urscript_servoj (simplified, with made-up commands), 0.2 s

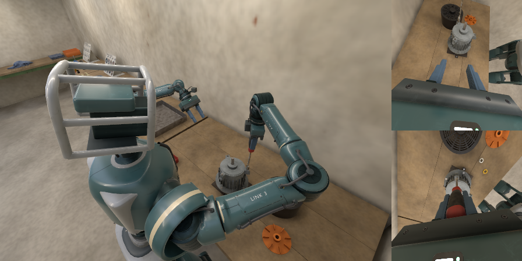R joints 100 30 -84 87 -78 100 -70, 487 -111 332, -2 6 -100, -77 -63 -2, 29. L joints 94 65 -87 95 -48 74 116, 466 223 324, 1 -71 -70, -100 0 -1, 48. Torso joints 448. Base. Camera -29 -423 869, 46 64 -61, 76 -64 -10
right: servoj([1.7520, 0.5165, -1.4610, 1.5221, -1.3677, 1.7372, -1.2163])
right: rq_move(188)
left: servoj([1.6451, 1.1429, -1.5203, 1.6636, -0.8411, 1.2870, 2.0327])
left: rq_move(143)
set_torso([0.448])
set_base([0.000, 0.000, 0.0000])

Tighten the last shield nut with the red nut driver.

right: servoj([1.7550, 0.5136, -1.4692, 1.5197, -1.3635, 1.7268, -1.0485])
right: rq_move(254)
left: servoj([1.6446, 1.1436, -1.5204, 1.6637, -0.8408, 1.2870, 2.0319])
